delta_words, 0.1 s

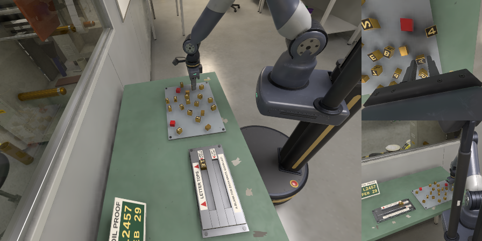R 14 568 742, -1 100 0, -12 0 99, 29. Base. Camera 594, -7 75 66, 100 10 0

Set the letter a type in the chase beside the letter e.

R right 0 close 29 B500500500
